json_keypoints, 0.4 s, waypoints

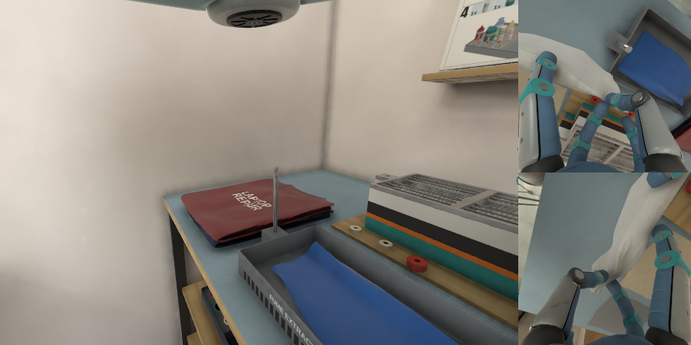R 356 -208 198, 1 0 -100, 80 -60 1, 0, tips 0 -3 120, 75 0 122, 0 11 120, -85 0 117. L 430 -44 197, -1 0 -100, -80 60 0, 0, tips 0 11 120, 76 0 122, 0 -1 118, -41 0 123. Base. Head 39 15. Camera 150 59 269, 75 61 -26, 63 -78 0
{"right": {"points": [355.2, -208.7, 318.4, 348.2, -202.1, 198.4, 364.5, -214.3, 198.5], "thumb": [0.0, -2.5, 119.7], "index": [75.4, 0.0, 122.0], "middle": [0.0, 11.2, 119.6], "ring": [-85.1, 0.0, 117.4]}, "left": {"points": [430.7, -43.6, 316.7, 421.9, -37.8, 196.7, 437.9, -49.8, 196.6], "thumb": [0.0, 10.8, 120.4], "index": [76.0, 0.0, 121.9], "middle": [0.0, -1.1, 118.2], "ring": [-41.4, 0.0, 123.3]}, "base": [0.0, 0.0, 0.000], "head": [0.679, 0.261]}

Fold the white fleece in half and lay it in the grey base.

{"right": {"points": [383.1, -140.1, 319.5, 376.5, -133.3, 199.5, 392.5, -145.2, 199.6], "thumb": [0.0, 14.1, 106.8], "index": [75.4, 0.0, 122.1], "middle": [0.0, -13.7, 101.6], "ring": [-85.6, 0.0, 117.4]}, "left": {"points": [458.8, 24.9, 317.8, 450.1, 30.9, 197.8, 466.1, 18.8, 197.7], "thumb": [0.0, -5.8, 109.4], "index": [76.3, 0.0, 121.7], "middle": [0.0, 20.0, 100.0], "ring": [-41.8, 0.0, 123.3]}}
